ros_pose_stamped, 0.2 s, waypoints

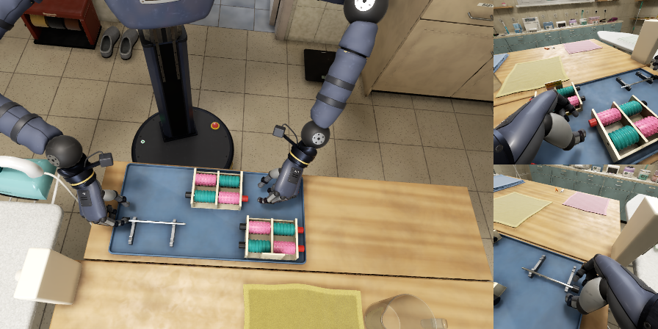R 526 -232 71, 2 48 -88, 93 -33 -16, 15, tips 15 25 125, 15 68 126, 6 43 74, -10 40 66, -21 39 60. L 574 139 77, -18 -49 -85, -94 35 0, 15, tips 15 -26 124, 15 -68 125, 6 -44 73, -10 -40 65, -22 -40 58. Camera 856 -84 937, -39 22 -89, 31 95 10
right_pose: {position: {x: 0.5263, y: -0.2316, z: 0.0713}, orientation: {x: -0.803, y: -0.543, z: -0.147, w: 0.197}}
right_gripper: {position: 0.0153}
right_thumb: {thumb_x: 0.0152, thumb_y: 0.0253, thumb_z: 0.1246}
right_index: {index_x: 0.0152, index_y: 0.0678, index_z: 0.1258}
right_middle: {middle_x: 0.0064, middle_y: 0.0433, middle_z: 0.0742}
right_ring: {ring_x: -0.0097, ring_y: 0.0401, ring_z: 0.0658}
right_little: {little_x: -0.0214, little_y: 0.0390, little_z: 0.0597}
left_pose: {position: {x: 0.5742, y: 0.1388, z: 0.0771}, orientation: {x: 0.550, y: -0.790, z: 0.154, w: 0.222}}
left_gripper: {position: 0.0152}
left_thumb: {thumb_x: 0.0151, thumb_y: -0.0257, thumb_z: 0.1242}
left_index: {index_x: 0.0150, index_y: -0.0682, index_z: 0.1254}
left_middle: {middle_x: 0.0065, middle_y: -0.0436, middle_z: 0.0730}
left_ring: {ring_x: -0.0098, ring_y: -0.0404, ring_z: 0.0648}
left_little: {little_x: -0.0216, little_y: -0.0397, little_z: 0.0584}

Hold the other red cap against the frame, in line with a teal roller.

right_pose: {position: {x: 0.5309, y: -0.2422, z: 0.0722}, orientation: {x: -0.807, y: -0.542, z: -0.132, w: 0.195}}
right_thumb: {thumb_x: 0.0154, thumb_y: 0.0252, thumb_z: 0.1246}
right_index: {index_x: 0.0150, index_y: 0.0679, index_z: 0.1258}
right_middle: {middle_x: 0.0061, middle_y: 0.0432, middle_z: 0.0745}
right_ring: {ring_x: -0.0098, ring_y: 0.0398, ring_z: 0.0662}
right_little: {little_x: -0.0212, little_y: 0.0390, little_z: 0.0598}
left_pose: {position: {x: 0.5751, y: 0.1585, z: 0.0751}, orientation: {x: 0.564, y: -0.812, z: 0.085, w: 0.125}}
left_gripper: {position: 0.0156}
left_thumb: {thumb_x: 0.0154, thumb_y: -0.0258, thumb_z: 0.1242}
left_index: {index_x: 0.0147, index_y: -0.0681, index_z: 0.1254}
left_middle: {middle_x: 0.0064, middle_y: -0.0438, middle_z: 0.0737}
left_ring: {ring_x: -0.0098, ring_y: -0.0404, ring_z: 0.0655}
left_little: {little_x: -0.0214, little_y: -0.0398, little_z: 0.0585}
